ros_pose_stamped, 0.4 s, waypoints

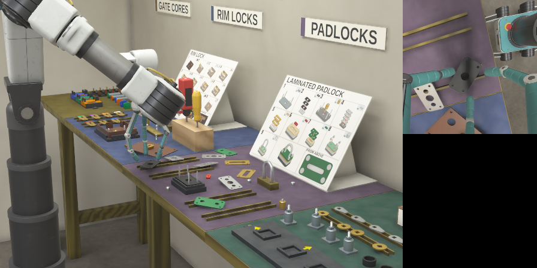R 361 59 40, 0 0 -100, -76 65 0, 61, tips 0 -37 200, 31 18 199, -32 19 199. Base. Camera -130 -1791 628, 33 91 -26, 94 -34 -1
pose: {position: {x: 0.3609, y: 0.0587, z: 0.0398}, orientation: {x: -0.420, y: 0.908, z: 0.002, w: 0.000}}
gripper: {position: 0.0610}
thumb: {thumb_x: 0.0000, thumb_y: -0.0373, thumb_z: 0.1996}
index: {index_x: 0.0313, index_y: 0.0182, index_z: 0.1991}
middle: {middle_x: -0.0322, middle_y: 0.0185, middle_z: 0.1995}
base: {forward: 0.0000, left: 0.0000, turn_left: 0.000}

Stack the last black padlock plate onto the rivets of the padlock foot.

pose: {position: {x: 0.3614, y: 0.0587, z: 0.0180}, orientation: {x: -0.420, y: 0.908, z: 0.002, w: 0.001}}
gripper: {position: 0.0612}
thumb: {thumb_x: 0.0000, thumb_y: -0.0374, thumb_z: 0.1996}
index: {index_x: 0.0316, index_y: 0.0182, index_z: 0.1991}
middle: {middle_x: -0.0314, middle_y: 0.0182, middle_z: 0.1994}
base: {forward: 0.0000, left: 0.0007, turn_left: 0.000}
